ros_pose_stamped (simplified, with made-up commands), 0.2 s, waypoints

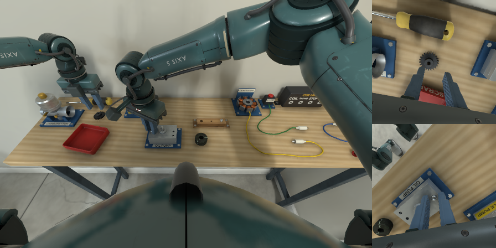R 404 115 958, 0 0 -100, 48 88 0, 17. L 511 341 961, -1 -1 -100, -1 -100 1, 34. Base. Head 0 50. Camera 106 0 1335, 64 0 -77, 0 -100 0
right_pose: {position: {x: 0.4042, y: 0.1147, z: 0.9579}, orientation: {x: 0.249, y: 0.969, z: 0.001, w: 0.001}}
right_gripper: {position: 0.0168}
left_pose: {position: {x: 0.5106, y: 0.3413, z: 0.9606}, orientation: {x: 1.000, y: -0.007, z: -0.003, w: 0.003}}
left_gripper: {position: 0.0340}
base: {forward: 0.0000, left: 0.0000, turn_left: 0.000}
head: {pan: 0.001, tilt: 0.872}

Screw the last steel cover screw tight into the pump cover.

right_pose: {position: {x: 0.4042, y: 0.1147, z: 0.9689}, orientation: {x: 0.202, y: 0.979, z: 0.001, w: 0.000}}
left_pose: {position: {x: 0.5105, y: 0.3412, z: 0.9606}, orientation: {x: 1.000, y: -0.007, z: -0.003, w: 0.003}}
base: {forward: 0.0000, left: -0.0001, turn_left: 0.000}
